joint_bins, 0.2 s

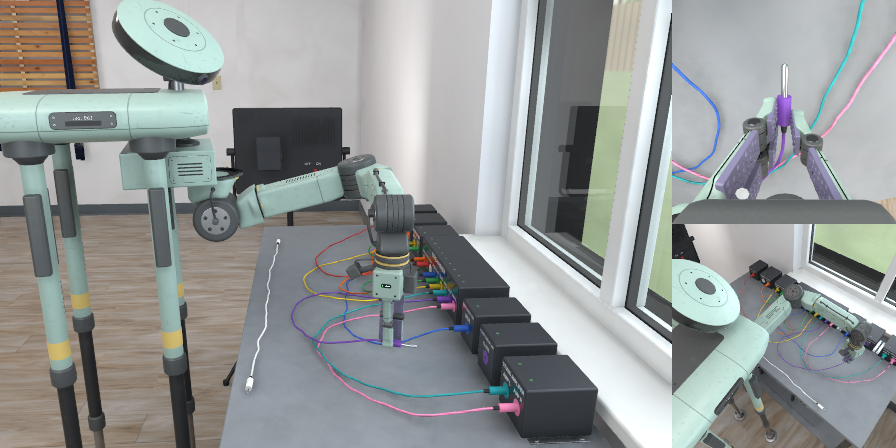R joints 7 105 89 95 -105 -90 -70, 522 -437 83, 0 0 -100, -53 -85 0, 13. Torso joints 589. Base. Camera 183 -1354 597, 24 93 -29, 97 -25 0

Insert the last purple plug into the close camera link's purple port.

134 128 132 106 127 127 117 0 128 128 128 128
